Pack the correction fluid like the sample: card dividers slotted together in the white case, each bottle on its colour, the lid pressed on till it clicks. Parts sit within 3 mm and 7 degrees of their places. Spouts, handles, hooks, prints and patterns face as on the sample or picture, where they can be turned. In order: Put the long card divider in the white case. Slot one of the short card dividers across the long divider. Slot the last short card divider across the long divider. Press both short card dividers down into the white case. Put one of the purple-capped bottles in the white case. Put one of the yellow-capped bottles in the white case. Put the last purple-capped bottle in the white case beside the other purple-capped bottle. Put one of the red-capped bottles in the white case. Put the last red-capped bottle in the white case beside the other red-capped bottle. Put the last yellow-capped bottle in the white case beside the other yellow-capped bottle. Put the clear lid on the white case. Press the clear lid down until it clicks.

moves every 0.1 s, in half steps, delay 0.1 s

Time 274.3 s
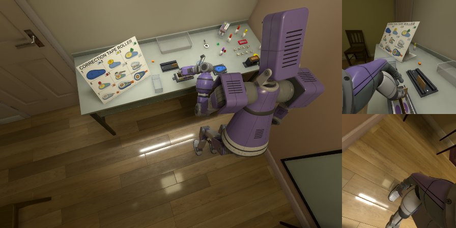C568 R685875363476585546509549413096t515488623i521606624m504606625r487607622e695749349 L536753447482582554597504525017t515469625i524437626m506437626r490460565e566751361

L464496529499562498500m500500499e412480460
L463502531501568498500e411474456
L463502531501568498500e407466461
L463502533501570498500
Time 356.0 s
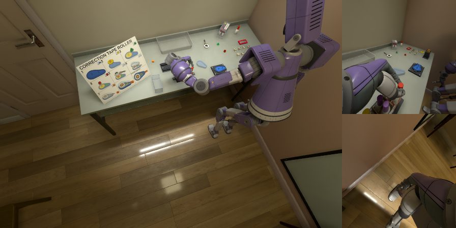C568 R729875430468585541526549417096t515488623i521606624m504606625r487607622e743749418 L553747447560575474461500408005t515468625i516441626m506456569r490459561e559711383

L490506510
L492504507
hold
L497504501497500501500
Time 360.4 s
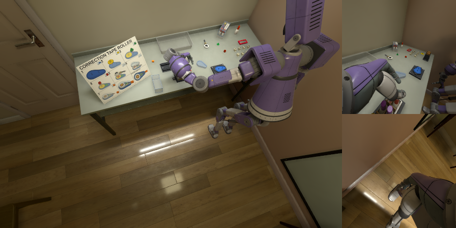C568 R729875430468585541526549417096t515488623i521606624m504606625r487607622e743749418 L551740449560575473461499408012t515472625i515435625m507456573r490459565e556708385

L500500500 B500500499
B500500493
B500500483
B500500470
B500500458
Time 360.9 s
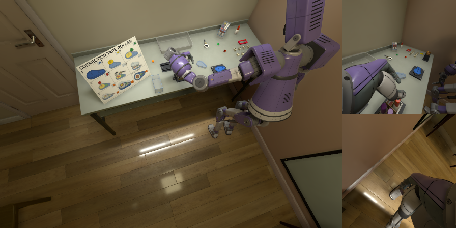C568 R730875429469585541524549416096t515488623i521606624m504606625r487607622e744749416 L552740452560575472459499409012t515472625i515435625m507456574r490460566e556708388

B500500447
B500500439
B500500431
B500499425
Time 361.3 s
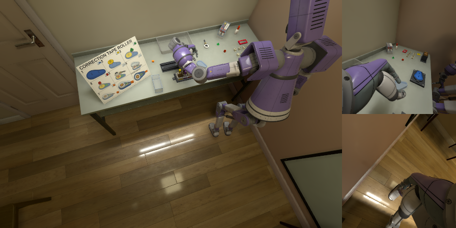C568 R734875422474585545514549414096t515488623i521606624m504606625r487607622e746749406 L560740467556575465448499415012t515472625i515435625m507456574r490460566e557708406

B500499421
B500500422
B500500421
B500500425
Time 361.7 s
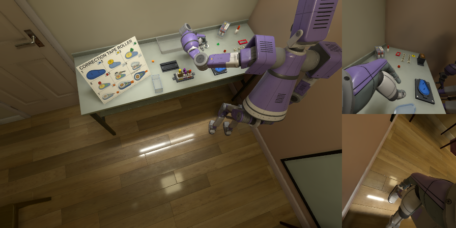C568 R739875407486585550492549413096t515488623i521606624m504606625r487607622e747749390 L583740494545575452428499430012t515472625i515435625m507456574r490460566e563708432

B500500431
B500500438
B500500447
B500500458
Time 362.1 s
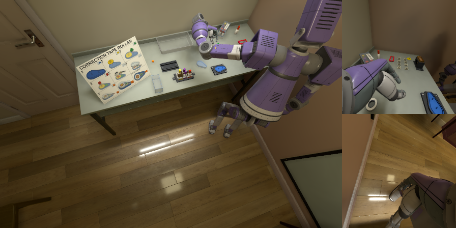C568 R741875394496585552474549417096t515488623i521606624m504606625r487607622e745749376 L605740511534575444415499447012t515472625i515435625m507456574r490460566e573708455

B500500469
B500500481
hold
hold
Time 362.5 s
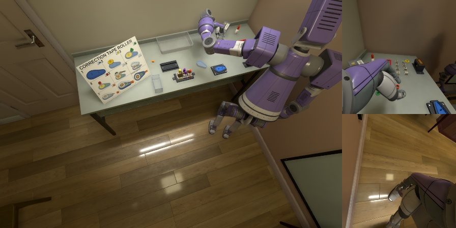C568 R741875388502585552466549420096t515488623i521606624m504606625r487607622e743749369 L617740518528575441410499455012t515472625i515435625m507456574r490460566e580708465

L500480500 B500500500
L507464503
L531462514502496502500
L559472527507492505500
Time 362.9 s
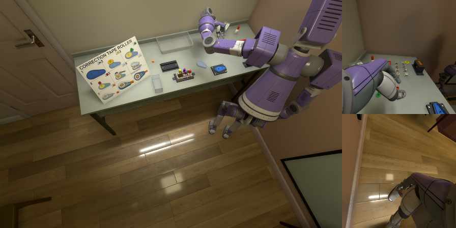C568 R740875387502585552466549420096t515488623i521606624m504606625r487607622e743749369 L617738518529575441411499455012t515472625i515435625m507456574r490460566e579707466

L588492539509488506500
L608508549511486506500
L617518559511482506500
L615520570514480507500
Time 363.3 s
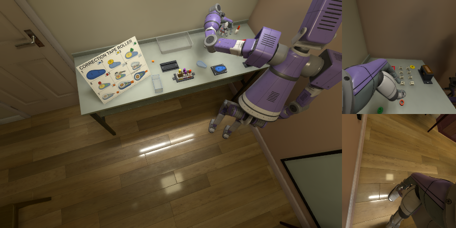C568 R740875387502585552466549420096t515488623i521606624m504606625r487607622e743749369 L635734526529580447414498449012t515472625i515435625m507456574r490460566e584709470

L605522582516480509500
L593522595517480511500
L577524606517478511500
L561524614517478511500
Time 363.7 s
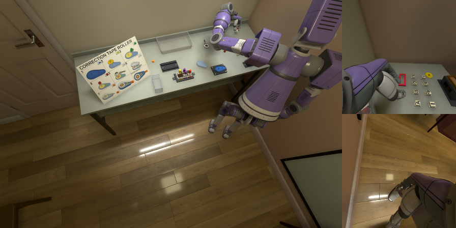C568 R740875387502585552466549420096t515488623i521606624m504606625r487607622e743749369 L657739543530586459422498438012t515472625i515435625m507456574r490460566e599713481

L541524618515478511500
L527524621515478513500
L516524605513482512500
L509526582512486510500
